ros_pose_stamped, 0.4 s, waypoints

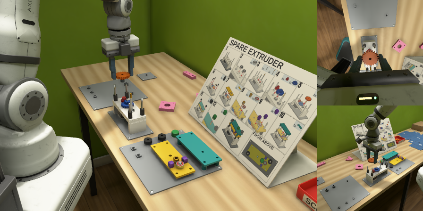R 452 -131 159, 1 0 -100, 60 -80 0, 50. Base. Camera -485 -404 568, 87 14 -48, 16 -99 0
pose: {position: {x: 0.4523, y: -0.1314, z: 0.1591}, orientation: {x: 0.948, y: 0.317, z: 0.006, w: 0.000}}
gripper: {position: 0.0499}
base: {forward: 0.0000, left: 0.0000, turn_left: 0.000}

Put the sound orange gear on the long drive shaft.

pose: {position: {x: 0.3942, y: -0.1703, z: 0.1525}, orientation: {x: 0.951, y: 0.309, z: 0.001, w: 0.004}}
gripper: {position: 0.0439}
